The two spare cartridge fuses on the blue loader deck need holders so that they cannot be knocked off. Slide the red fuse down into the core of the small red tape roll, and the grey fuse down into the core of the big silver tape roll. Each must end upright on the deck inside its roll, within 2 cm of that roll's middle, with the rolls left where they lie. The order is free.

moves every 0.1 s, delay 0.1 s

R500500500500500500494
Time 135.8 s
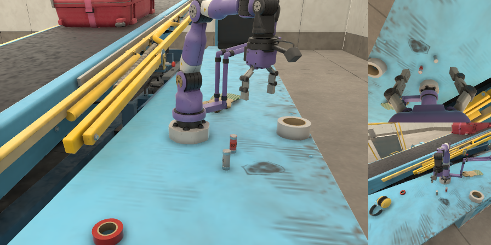C521 R546553425500600500418500443082

R497508502499501500500
R491520505498503499483
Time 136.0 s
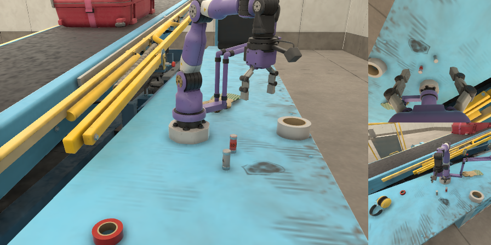C521 R546554425500600500417500444082

R484534508498506498500
R479546512497508498478
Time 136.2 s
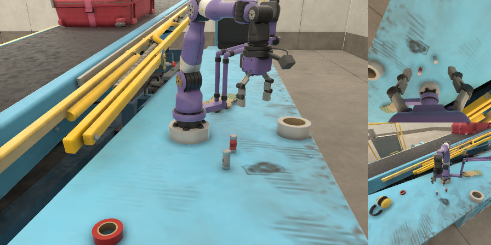C521 R544560426501600498416500446069

R476551516496509498500
R474551518496508498493
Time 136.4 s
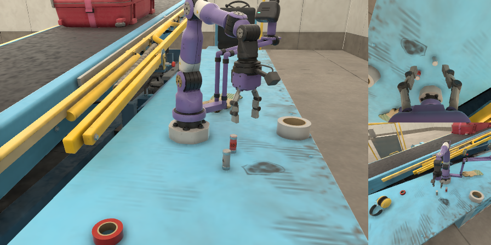C521 R539571429503600495412500452055

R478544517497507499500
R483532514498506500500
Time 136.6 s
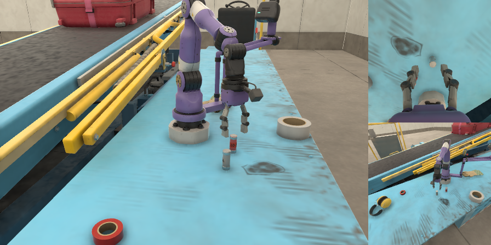C521 R533582433504600492410500457050

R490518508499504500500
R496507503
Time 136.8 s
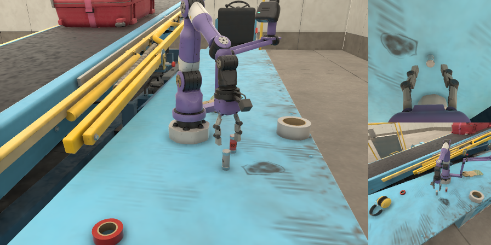C521 R530588435504599491408500461050

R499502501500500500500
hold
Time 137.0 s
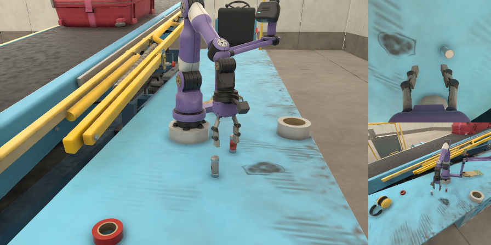C521 R530589436504599491408500461050

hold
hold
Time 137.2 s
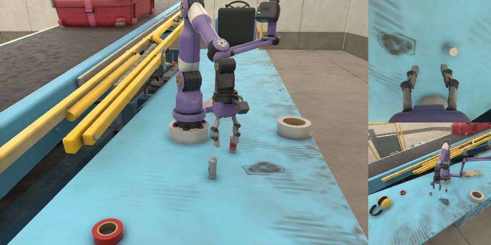C521 R530589436504599490408500461050

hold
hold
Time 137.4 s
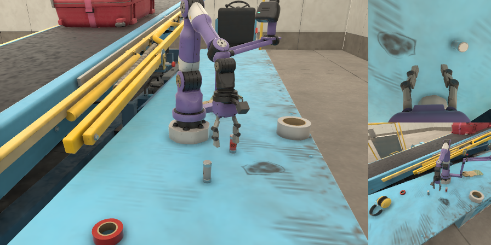C521 R530589436504599490408500461050

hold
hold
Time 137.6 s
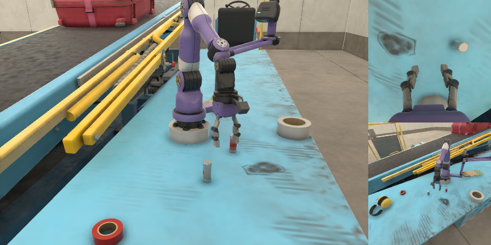C521 R530589436504599491408500461050

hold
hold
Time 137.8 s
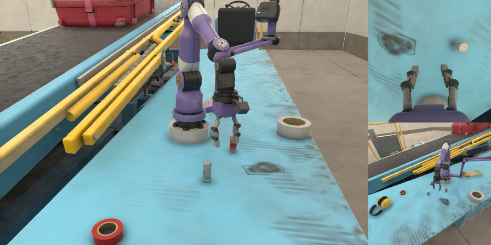C521 R530589436504599491408500461050

hold
R497489496500501500500
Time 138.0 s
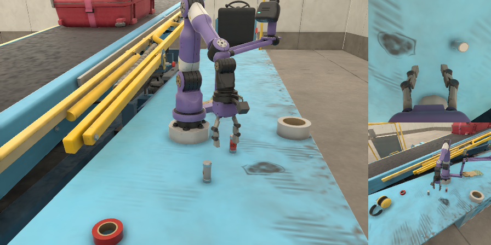C521 R530589436504599491408500461050

R492479489500502500500
R480485476500506500500
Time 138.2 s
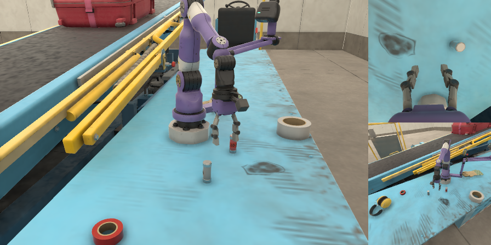C521 R529586434504599490407500462050

R470497467500508500500
R475510474500507500500
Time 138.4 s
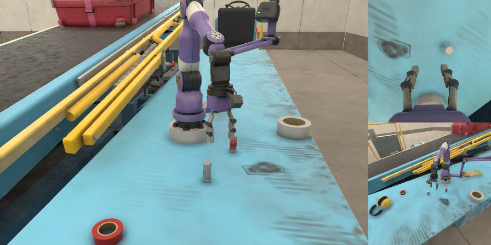C521 R523583428504599490406500467050

R486518486
R494513494499501501500
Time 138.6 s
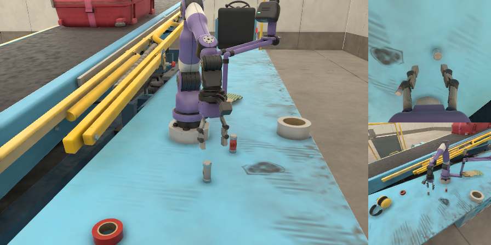C521 R519586424504599491404501471050

hold
hold
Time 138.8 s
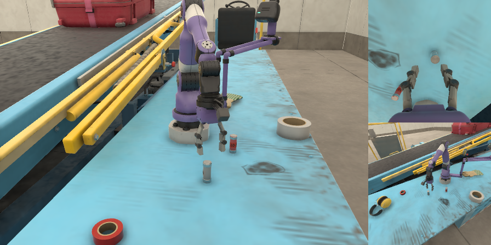C521 R518588423503599490404500471050

hold
R495501493500503500500
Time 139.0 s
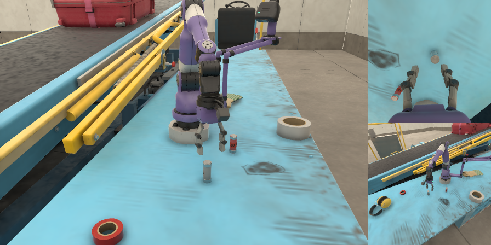C521 R518588423503599490404500471050

R490502488500505500500
R492501491500504500500
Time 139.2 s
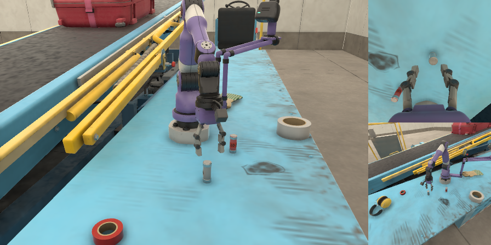C521 R516588421503599490403500474050

hold
hold
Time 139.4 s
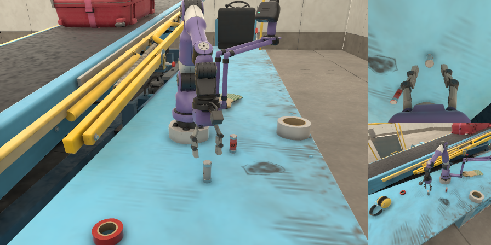C521 R515589419503599490403500476050

hold
R500511500500500500497
R500522499500500500495
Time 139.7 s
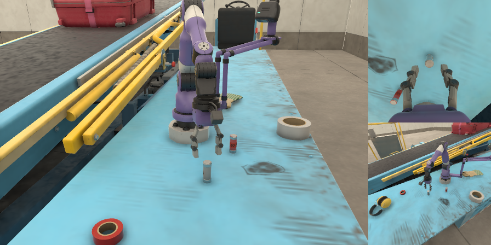C521 R515588419502599490403500476050

R500523499
R500519500
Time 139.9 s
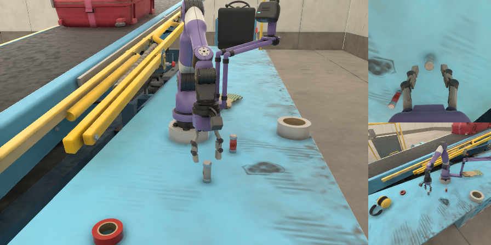C521 R515593419502599490403500476050

R500511500
hold
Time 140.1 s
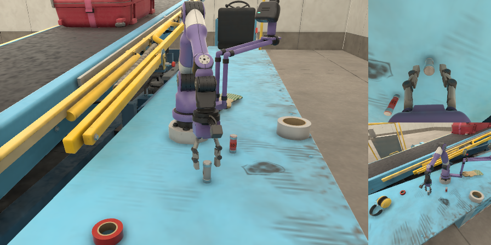C521 R515598419502599490403500476045

hold
R500500500500500500467
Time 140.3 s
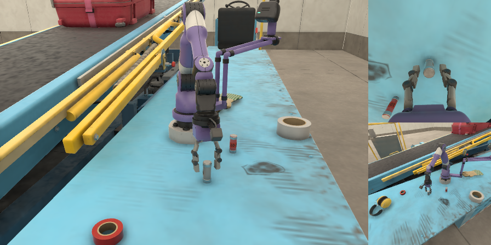C521 R515599419502599490403500476045

hold
hold
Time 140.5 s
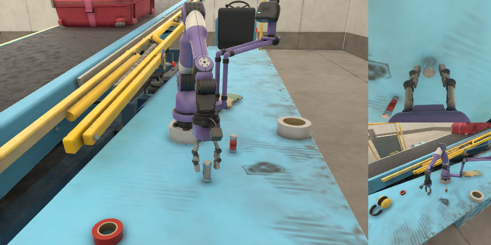C521 R515599419502599490403500476035

R500500500
hold
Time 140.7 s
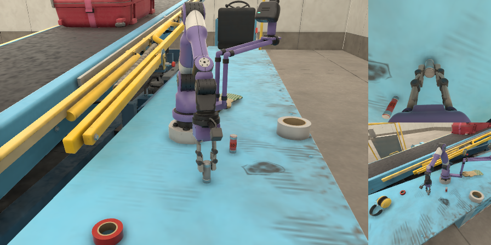C521 R515598419502599490403500476021

hold
R501485500
R504469501
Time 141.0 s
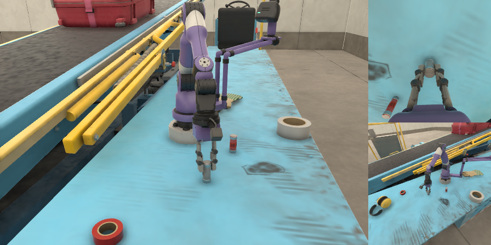C521 R515598419502599490403500476021

R518460507
R534461517501499500500
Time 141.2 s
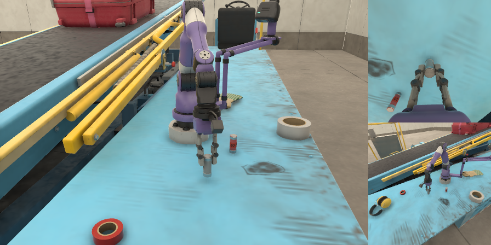C521 R516592419502599490403500476021

R545472528
R550486535501499500500
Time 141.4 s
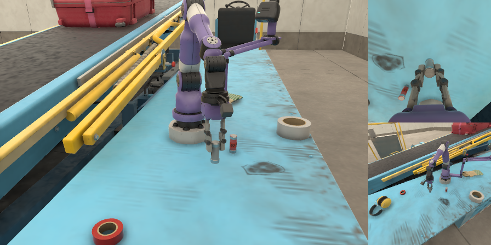C521 R523583423502599490403499476021

R553495538501499500500
R554499540502499500500
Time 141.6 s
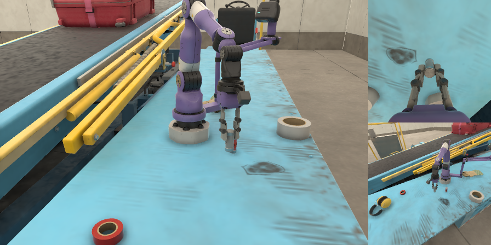C521 R534580430501599490403499475021

R553500541
R551500542501499499500
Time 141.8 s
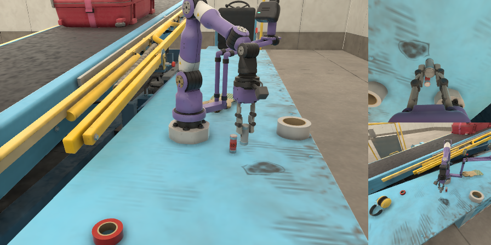C521 R545579439500600491403498475021

R550500543
R549500545500499499500
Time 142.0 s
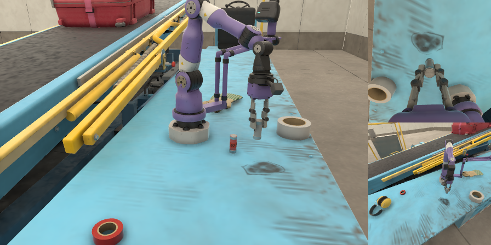C521 R556579448500600491403498474021

R548500547
R547500548
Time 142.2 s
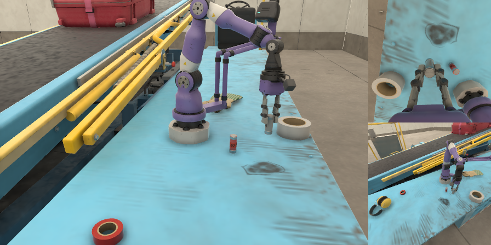C521 R567579457500600490404498474021

R546500548
R545501549500499498500
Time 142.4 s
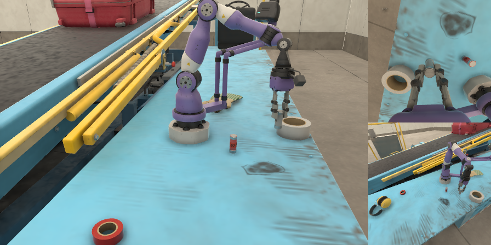C521 R577579467500599490404498473021

R542502551
R538504550
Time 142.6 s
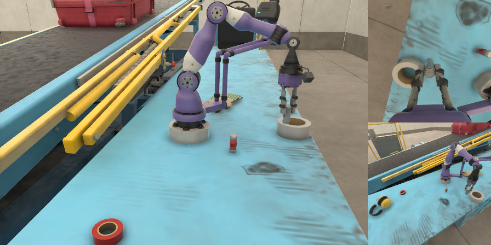C521 R587579478501599489404498473021

R528509540
R517512528501499498500
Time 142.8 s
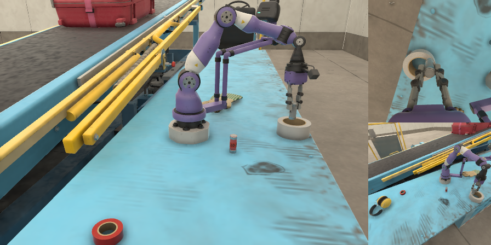C521 R595580489501599489404498473021

R508508515
hold
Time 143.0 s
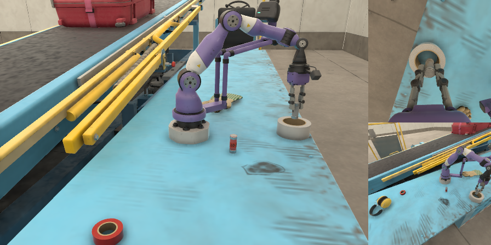C521 R599583495502599489404499472021

hold
hold
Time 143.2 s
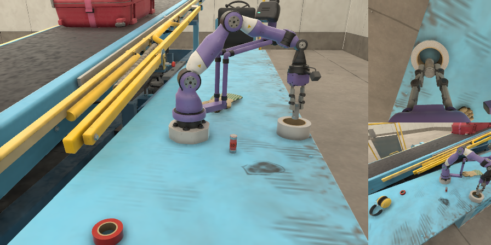C521 R600583497503599490404500472021

R499504500
R499509500
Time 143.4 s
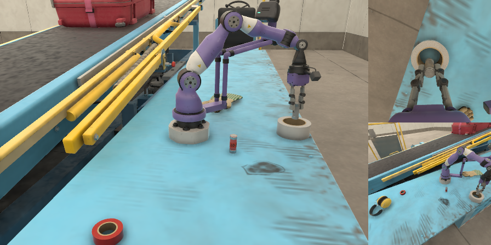C521 R600583496503599490404500472021

R500514501
R500517501
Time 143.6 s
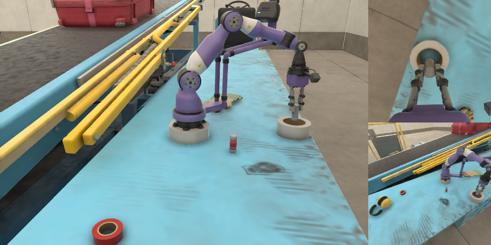C521 R600585496503599490404500472021

R499519500
R500520500
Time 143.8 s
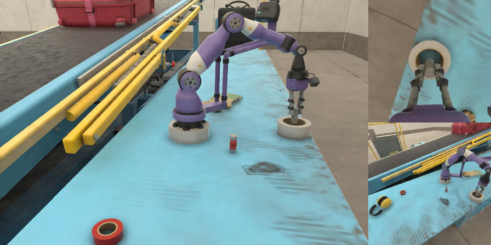C521 R600589497503599490404500472021

R500518500
R500514500
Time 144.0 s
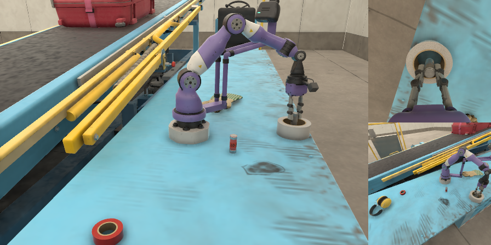C521 R600594497503599490404500472021

R500509500
R500506500500500500513
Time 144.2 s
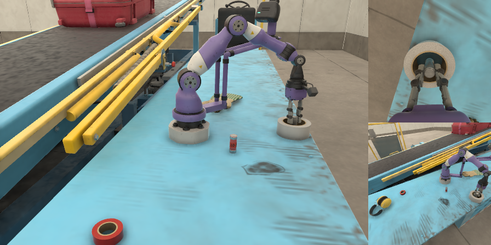C521 R600597497503599490404500472021

hold
hold
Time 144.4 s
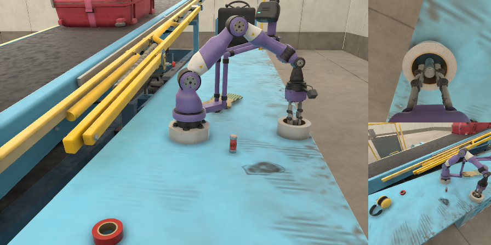C521 R600598497503599490404500472021

hold
hold
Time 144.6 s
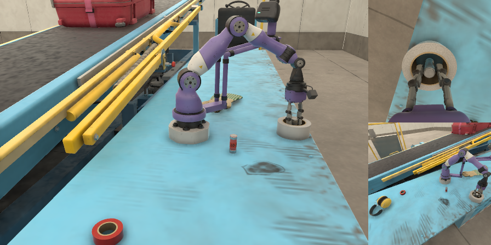C521 R600599497503599490404500472035

hold
R499484499500501500500
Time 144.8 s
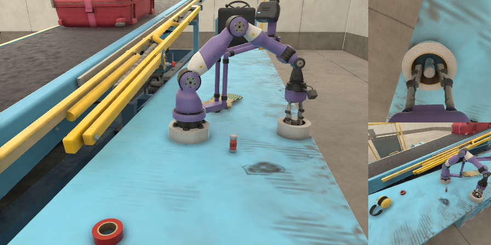C521 R600599497503599490404500472034

R494469496499503501503
R476469486495512503500
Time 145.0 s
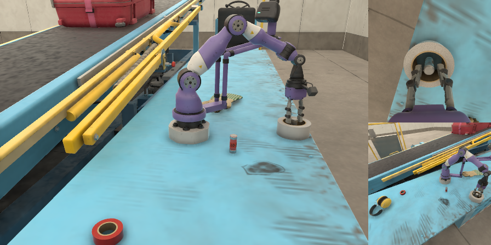C521 R599594496503599490404500473034

R456478476491521505507
R445490470487525505500
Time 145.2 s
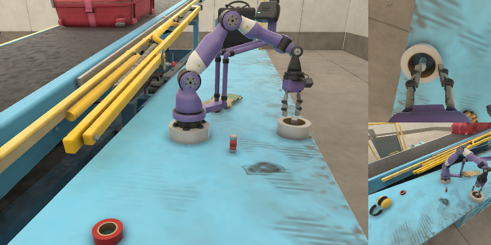C521 R592588492499599485401497484041

R440500468485525505503
R438505467483524505500
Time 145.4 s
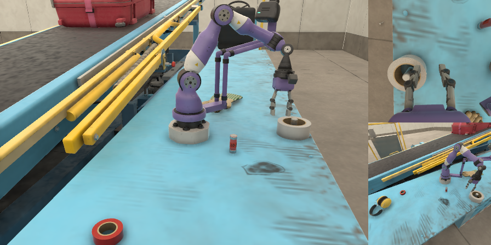C521 R580586486492597477400493504044

R438505466481523504504
R438504466480521503500
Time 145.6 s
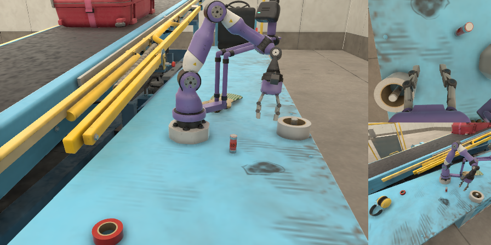C521 R567588479485593467403492522047

R440502467480519503500
R451501473483515503500
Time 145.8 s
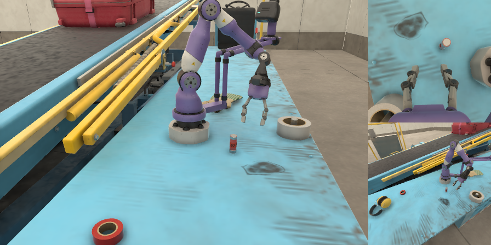C521 R553588471478587457407495537049

R465500480487510502500
R481500489492505501500
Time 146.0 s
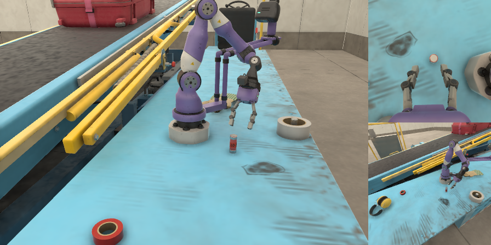C521 R544589466472582450412498547049

hold
hold
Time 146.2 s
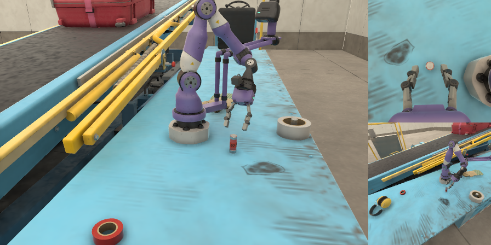C521 R541589464470579447413500549049

hold
hold
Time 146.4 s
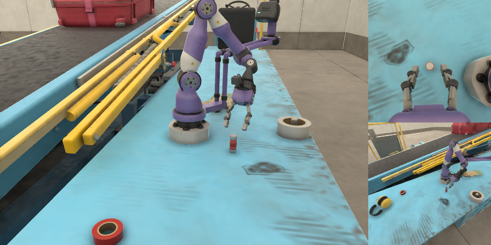C521 R541588464470579447413500549049

R498511497499500501497
R496521494499500500495
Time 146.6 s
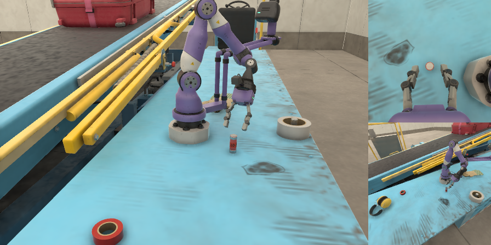C521 R541589464470579446413500549049

R496523494500500500500
R497519496
